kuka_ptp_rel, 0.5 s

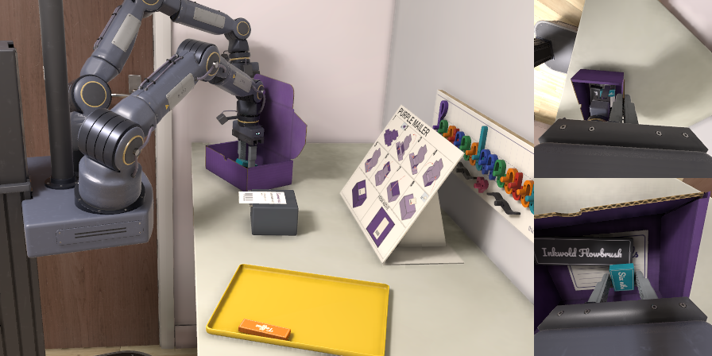R joints -42 80 -11 47 -5 66 31, 524 178 882, 0 1 -100, -18 98 1, 45. L joints 12 35 1 70 -6 72 -88, 556 306 1038, 4 -26 -97, 98 20 -2, 2. Torso joints 551. Base. Camera -141 -1544 1518, 37 86 -35, 93 -38 4

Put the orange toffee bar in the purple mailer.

R: PTP_REL {A1 -1.19, A2 -7.89, A3 -0.33, A4 2.73, A5 -0.47, A6 5.24, A7 -0.62}
L: GRIP(2.9)
